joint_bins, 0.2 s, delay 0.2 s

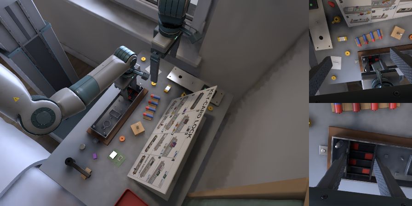R joints 37 4 -87 88 -142 86 -96, 391 95 41, 0 0 -100, 0 -100 0, 57. L joints 61 34 -72 113 68 -99 73, 529 145 297, 0 0 -100, 0 -100 0, 128. Torso joints 888. Base. Camera 704 -260 852, -20 41 -89, 85 52 5

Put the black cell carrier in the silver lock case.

127 128 129 127 127 128 127 95 128 128 128 128 128 128 128 255 128 128 128 128
